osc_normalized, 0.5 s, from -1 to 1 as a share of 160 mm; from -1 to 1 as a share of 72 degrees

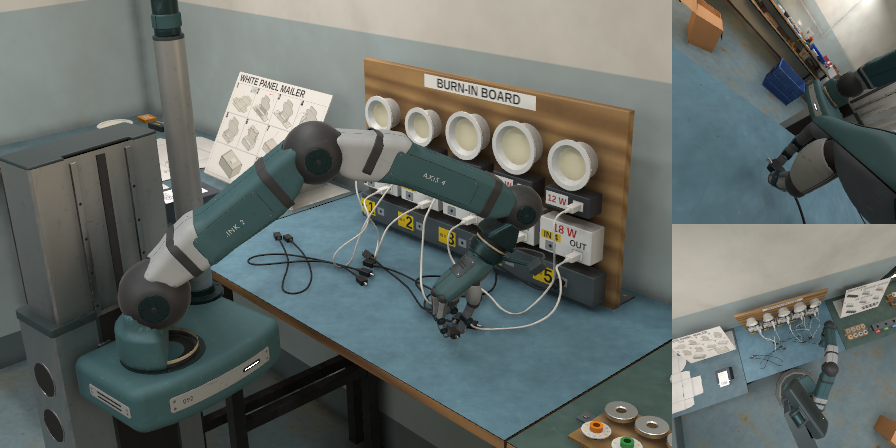R 365 383 50, -12 7 -99, -46 -89 0, 3, tips 15 33 124, 16 59 125, 6 44 66. Base. Camera 1169 -713 802, -65 66 -38, 73 68 -5

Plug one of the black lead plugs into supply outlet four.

[0.018, -0.005, 0.054, 0.135, 0.023, 0.131, 1.00, 0.001, 0.035, -0.015, 0.005, -0.036, -0.014, 0.001, 0.008, -0.023, 0.000, 0.000, 0.000]
